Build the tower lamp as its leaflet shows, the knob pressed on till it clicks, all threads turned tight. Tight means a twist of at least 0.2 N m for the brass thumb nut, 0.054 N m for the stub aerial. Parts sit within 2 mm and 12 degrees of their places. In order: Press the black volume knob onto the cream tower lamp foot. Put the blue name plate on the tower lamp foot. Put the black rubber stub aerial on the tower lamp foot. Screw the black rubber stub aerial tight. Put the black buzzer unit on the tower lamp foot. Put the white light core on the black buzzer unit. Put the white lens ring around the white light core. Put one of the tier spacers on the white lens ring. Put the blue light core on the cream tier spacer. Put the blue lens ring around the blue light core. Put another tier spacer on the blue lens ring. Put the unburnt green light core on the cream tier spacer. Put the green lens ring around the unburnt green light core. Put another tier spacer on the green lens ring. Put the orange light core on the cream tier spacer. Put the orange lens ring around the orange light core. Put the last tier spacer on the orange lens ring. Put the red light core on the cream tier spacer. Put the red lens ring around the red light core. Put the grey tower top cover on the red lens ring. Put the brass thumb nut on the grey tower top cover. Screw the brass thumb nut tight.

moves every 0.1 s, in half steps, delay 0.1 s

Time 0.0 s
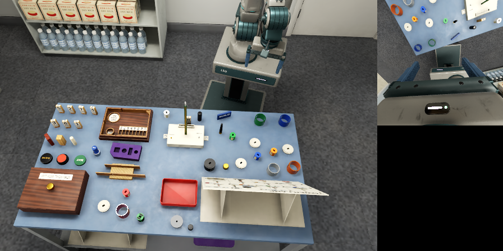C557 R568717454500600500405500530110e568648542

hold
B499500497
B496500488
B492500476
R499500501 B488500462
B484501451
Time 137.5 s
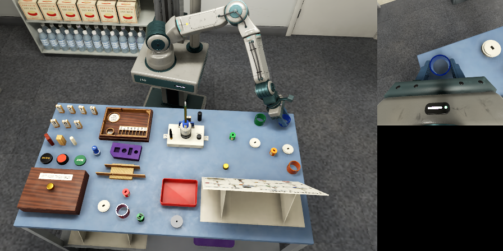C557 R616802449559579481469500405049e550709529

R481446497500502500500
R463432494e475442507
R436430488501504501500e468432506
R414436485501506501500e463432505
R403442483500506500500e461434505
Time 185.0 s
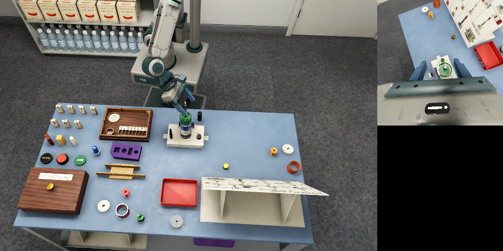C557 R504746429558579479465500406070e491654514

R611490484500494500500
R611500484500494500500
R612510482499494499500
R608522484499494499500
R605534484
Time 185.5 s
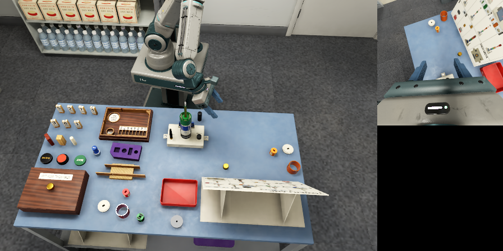C557 R533746424559579482471500404070e506661513

R603544484501496499500
R600552484500494497500
R594558485499494499500
R593560486499494499500
R593560486
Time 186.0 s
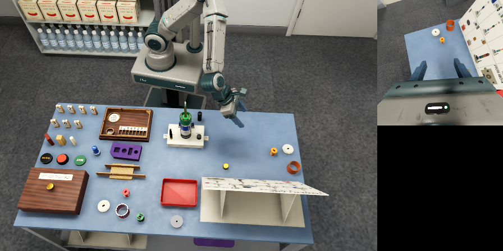C557 R559758420560579485475501403070e522674507

R594562485500496500500e550558475
R594560485500496500500
R593560483499494499500e553574480
R591560485499494499500e557586487
R594562485
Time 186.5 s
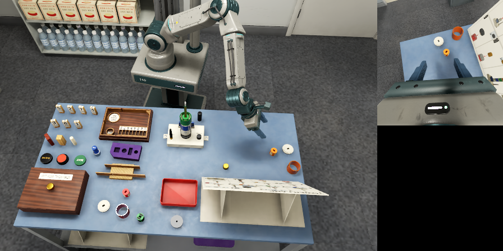C557 R583774416560579488480501402070e536692501

R594560485499496499500
R593560483499494499500
R584556484
R574548486499496499500
R555536490
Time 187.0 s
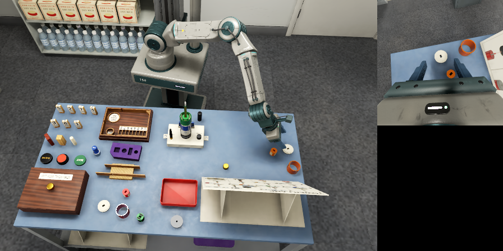C557 R607790413561579491484501401070e543712495

R536524492499498499500
R518510495
R507502495
hold
hold
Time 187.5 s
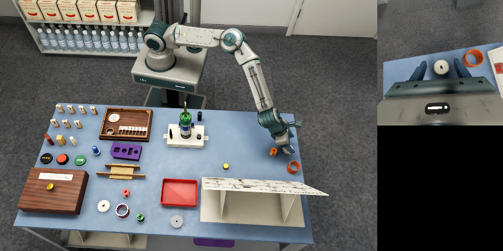C557 R614794412561579491486501401070e544717492

hold
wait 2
R500510500
R500524500
R500538500
R499544501
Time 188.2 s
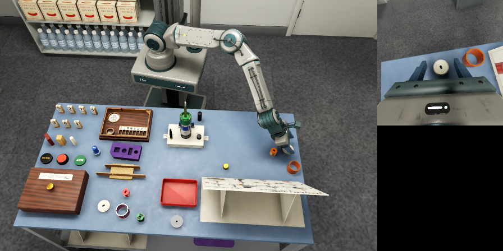C557 R614797412561579491485500401070e545720492

R499538501
R500524500
R500512500
hold
hold
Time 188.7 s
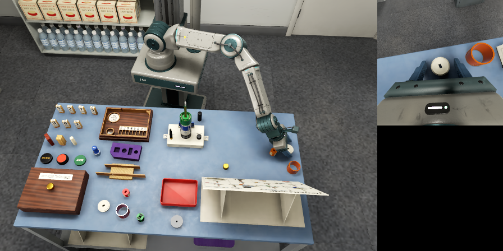C557 R614804412561579491485500401070e545723491

R500500500
R500500500499500501460
R500500500499500501460
R500500500500500500460
R497500500500500500490
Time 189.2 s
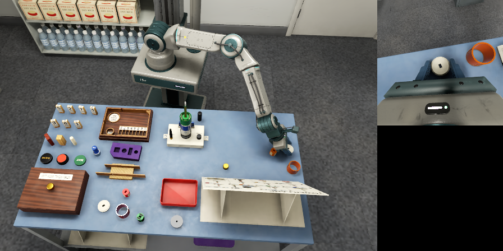C557 R614805412561579491485500401049e545723491

R497500500500500500490
R500500500500500500490
hold
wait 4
R499488501
R497472500
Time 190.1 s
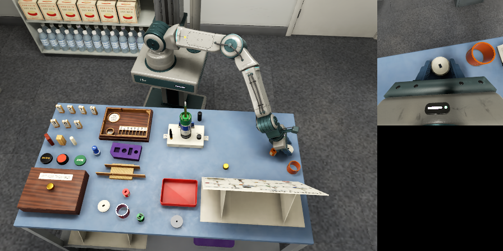C557 R614804412561579491485500401049e545723491

R485448502
R469434505500502500500
R442430507500504500500
R421436510501504501500e480418525
R410440511501504501500
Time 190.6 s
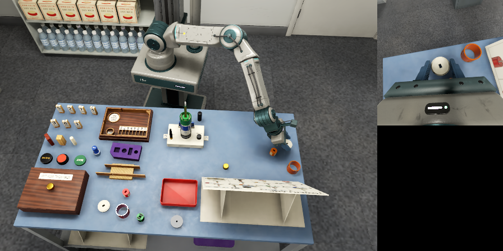C557 R605791413561579490484500401049e543708497

R409440512501506501500
R407442514500506500500
R407442514500506500500
R407442511501504501500
R409442512501504501500
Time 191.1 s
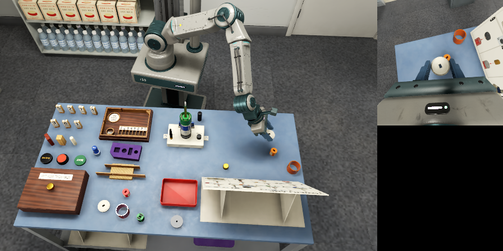C557 R582775416561578487478500402049e535689503

R407442511501506501500
R406440512500506500500e451438518
R407440511500506500500e447440517
R407442511e447444517
R407442511501504501500e447448517
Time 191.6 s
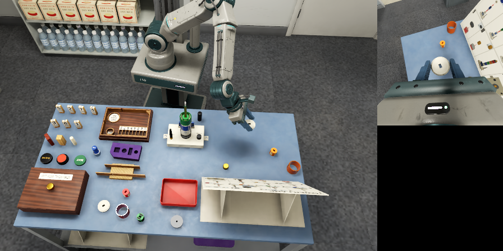C557 R558760419560578484474500404049e523674508

R407442511501506501500
R407440511500506500500
R407440511500506500500
R407442511500506503500
R407444511500506503500
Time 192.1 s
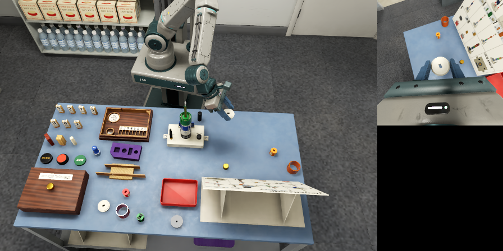C557 R535745422559578481469500405049e508662514

R406448510500504500500
R403450510500504500500
R401456511500506500500
R406460512500506500500
R416472510501506501500e461484511
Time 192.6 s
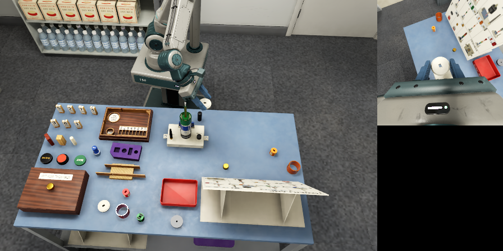C557 R510733426558579478464500407049e491653519

R430482507e476492506
R452492506e485496502
R469496505500502500500e489496501
R483498501e494498500
R492500500e497498500
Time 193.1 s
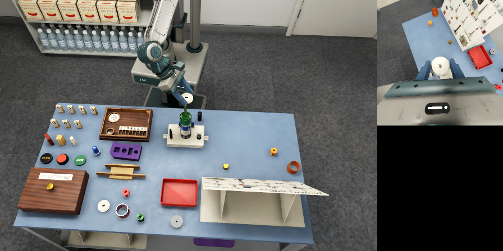C557 R496729428557579476461500408049e487652520

hold
hold
hold
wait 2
R500508500
R501518501
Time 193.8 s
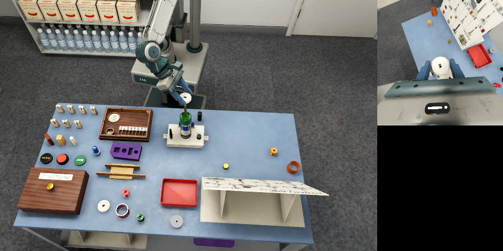C557 R495730428557579476461500408049e487652520

R500524500
R500524500
R500524500
R500524500
R500530500
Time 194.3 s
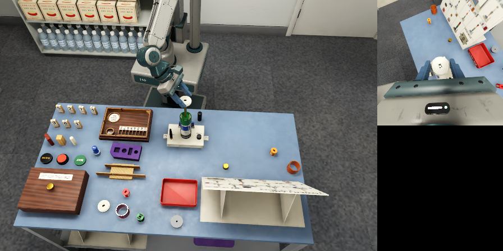C557 R496736428557579476461500408049e486652517

R500536500
R500544500
R500550500
R500560500
R499568499
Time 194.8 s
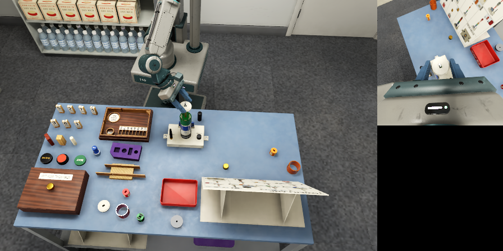C557 R496747428557579476461500408049e490654510

R499564499
R501550499
R500532500
R499520499
R500512500
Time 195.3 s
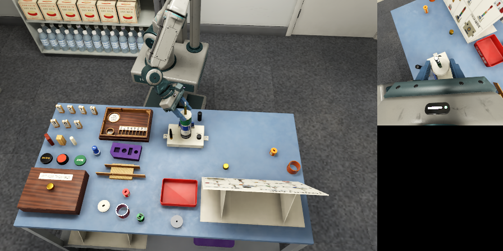C557 R496759427557579476461500408049e496659502

hold
R500502500
hold
hold
R500502500500500500513
hold
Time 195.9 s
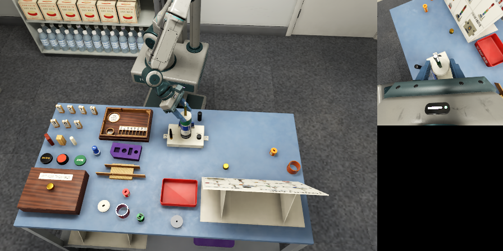C557 R496761427557579476461500408062e496659501

hold
hold
R499492499
R497480500
R488464505
R474448511
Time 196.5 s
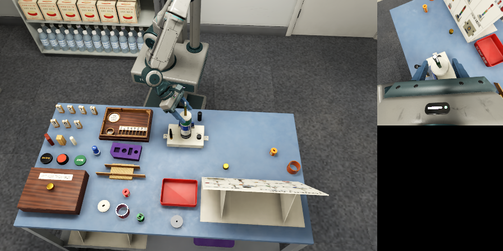C557 R495758427557579476461500408062e494657504

R469444510500502500487
R479452505500504500500
R505468494501508501500
R536480478500514500500
R563488462500520500500
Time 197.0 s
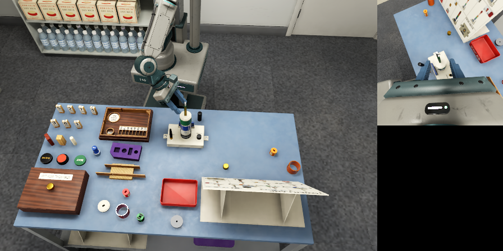C557 R492747428555579474457500410049e488653513

R581492452500524500500
R590492444500528500500e574528507
R593492444500530500500
R595494445500530500500
R596498449499530499500
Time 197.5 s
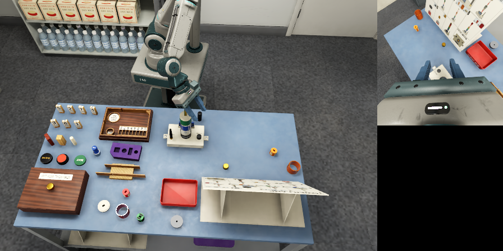C557 R513745415548579462438500422049e506660514

R597508455497530500500
R597516461497530500500
R597526466499532499500
R596536473499532499500
R594546482500532500500
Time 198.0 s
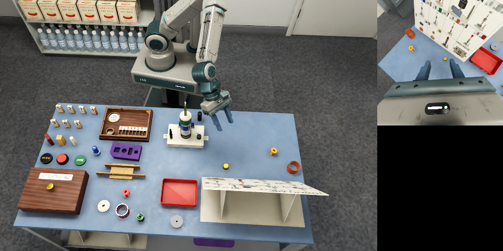C557 R538748404536579450419500442049e526675517

R592554491500532500500
R586560494497530500500
R584566502497530500500
R581570505500530500500
R581570508500528500500
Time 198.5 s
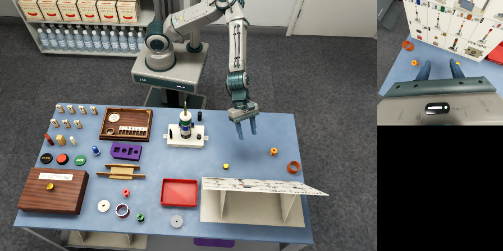C557 R562764403521579442406500466049e544698522

R580570507499528499500
R580570507499528499500e540604509
R578570506499528499500e527584494
R575566506500528500500e516566482
R567558506501524499500e510552474
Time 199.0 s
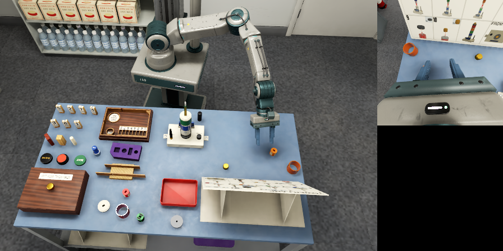C557 R582782404506579439400499490049e553721522

R557548505500520497500e506538473
R540536503499514499500e503526476
R527524503499510499500e501518484
R514512502
hold
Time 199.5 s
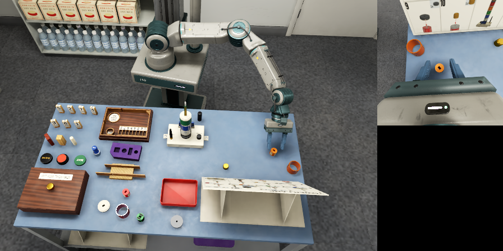C557 R594792405497579438400500505049e554729517

hold
hold
R500500500
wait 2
R499512501
R499524501e501506496
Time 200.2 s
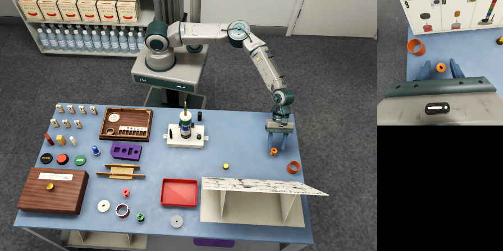C557 R594793405497579438400500505049e554729517

R500540503e500504492
R500544503e499504489
R500540503e501506487
R500526500e500504492
R499514499e500502494
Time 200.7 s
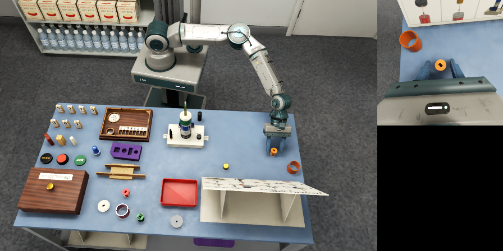C557 R594802406497579438400500505049e554730515

hold
R500502500
hold
R500500500500500500460
R500498500500500500460
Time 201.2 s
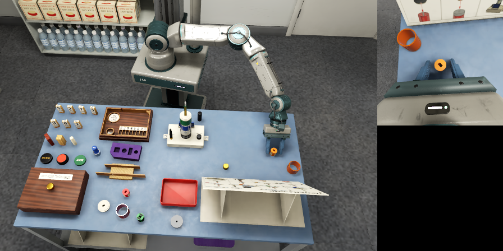C557 R594804406497579438400500505034e554731515

R499498501500500500466
hold
hold
R500500500
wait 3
R500488500
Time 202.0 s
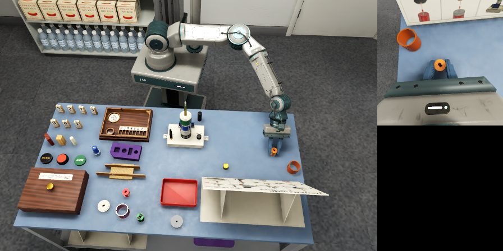C557 R594803406497579438400500505027e554730515

R497472500
R487448502500498500500
R473434506500494500500
R451428510500488500500
R429432514501482501500
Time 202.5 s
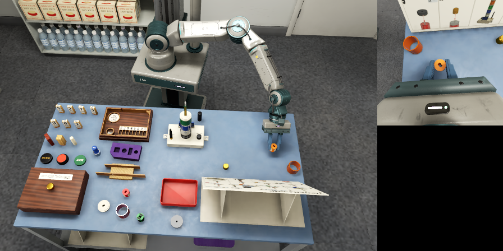C557 R589791407500579438400500500027e552718519

R416436519501478501500
R413436519501478501500
R415438520500478500500
R415436518500478500500
R415436518501478501500
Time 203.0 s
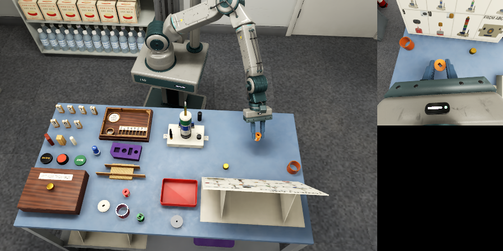C557 R567774412513578439402500480027e535684519

R416436516501478501500
R416436516501478501500
R415436518500478500500
R416436519501478499500
R416436519501478499500
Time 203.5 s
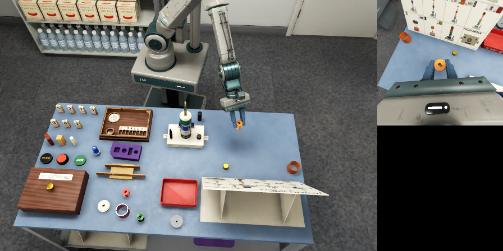C557 R546758416524579443408500461027e504660515

R416436516501478501500e386450511
R416436516501478501500e398462524
R417438517500478500500e401468530
R416440519500478500500e392474527
R413442519500478500500
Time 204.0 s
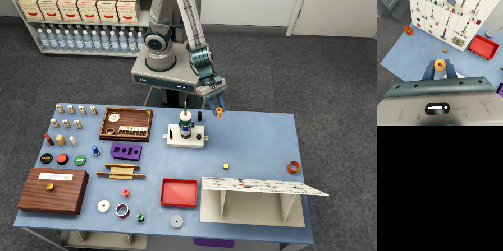C557 R524741421535578449418500443027e475649521

R412446518503478500500
R410452516503478500500
R413460516501480501500e384506519
R424472516500482500500e409510521
R440484513500486500500
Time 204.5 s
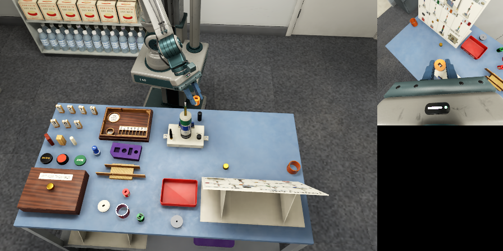C557 R502730426544579457429500429027e444649525

R459494509500490500500
R472498504
R485498502500498500500
hold
hold
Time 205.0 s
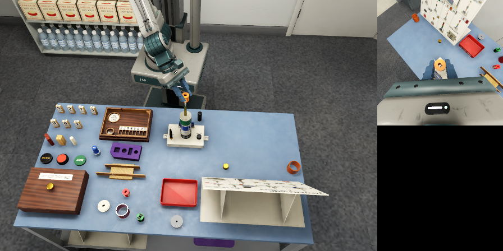C557 R495729427546579459433500426027e437651527

R500500500
hold
hold
hold
R500510500
R500520500500498500500
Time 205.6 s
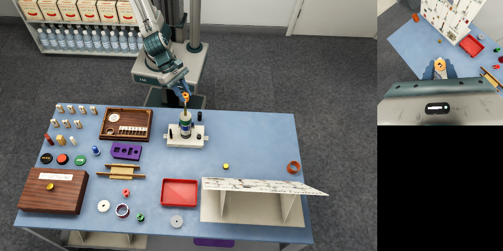C557 R495730427546579459433500426027e437651527

R500522500
R500520500
R499524501
R500532500
R500538500
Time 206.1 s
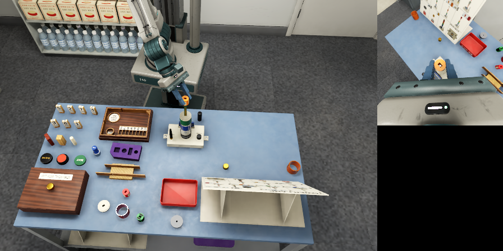C557 R495737427546579459434500425027e437651523

R500542500
R500552500
R500562500
R500562500
R499554501
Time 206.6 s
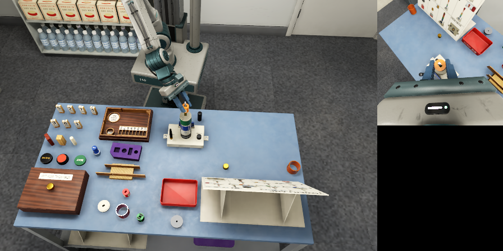C557 R495751427547579459434500425027e434653514

R499538501
R499524501
R500512500
R500506500
hold
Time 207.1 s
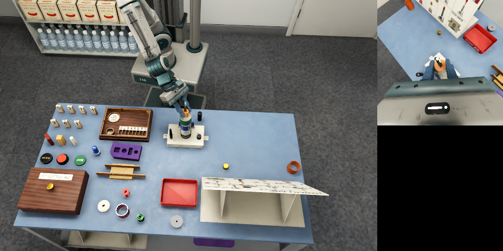C557 R495756427546579459434500425027e432654509

hold
R500506500501500501513
hold
hold
hold
R496492504
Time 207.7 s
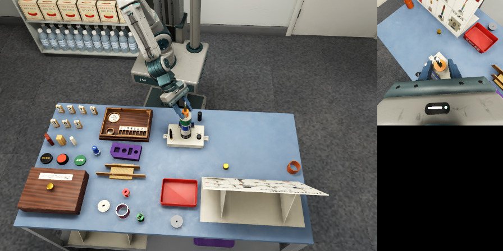C557 R495757427546579460434500425040e433654509

R492484509
R483470517
R474456523
R476450521500500500530
R489456512
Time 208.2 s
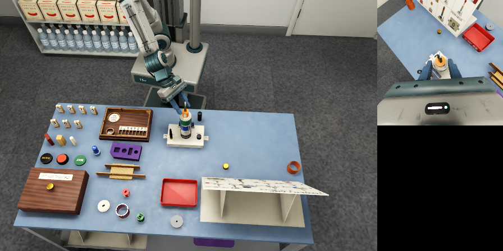C557 R491750431546579459433500425041e432652520

R514470494500502500500
R542488471
R561500458500502500500
R565504454500502500500
R561502458499504499500e538500448
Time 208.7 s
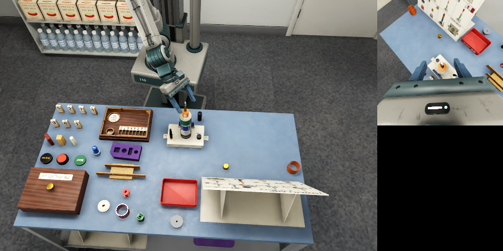C557 R499745425545579459432500426070e442651515

R560502460499504499500e527506446
R561504455e524510441
R564506455500502500500e528512439
R572506452500504500500e533516436
R581508449e540520431
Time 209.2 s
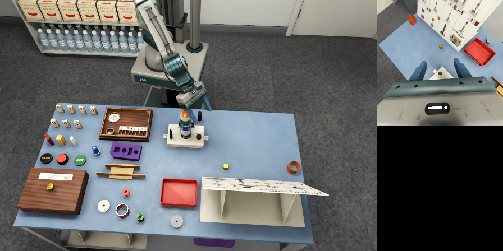C557 R515746414544579458430500428070e449653500

R590512447500504500500e556522432
R595516448500504500500e570524437
R599522452497506500500e580528443
R599526455e585532447
R600532460500504500500
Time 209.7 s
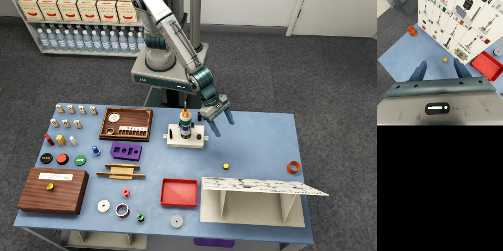C557 R538751400542579456427500431070e466661483

R599536465500504500500
R599542470500506500500
R599546476
R598550480499504499500
R596554486499506499500
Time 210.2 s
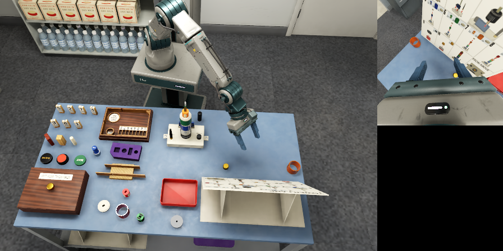C557 R564761392540579455425500434070e489672473

R597556490
R596558492500504500500
R593560492500504500500
R593560492499504499500
R595560493499504499500
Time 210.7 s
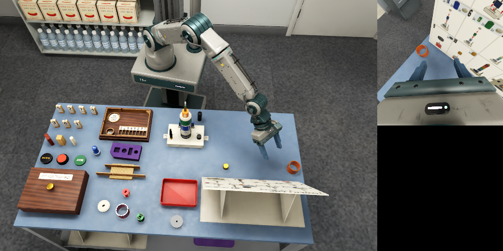C557 R588776389538579453423500437070e511689470

R593560492501504499500
R587556492501504499500
R576550493500504500500
R558538495499504499500
R537526495
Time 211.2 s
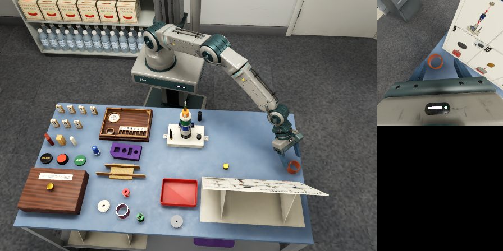C557 R610790387537579451420500439070e527713469

R520514496
hold
R501502501500500500500
hold
R500498500
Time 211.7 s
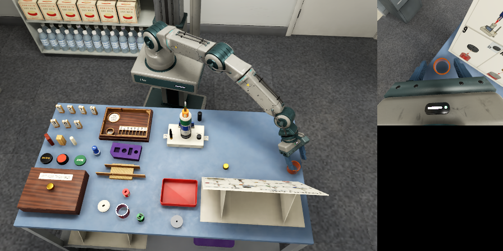C557 R614792387537579451420500440070e529717469

hold
hold
hold
R499512499
R499524499
R497538497
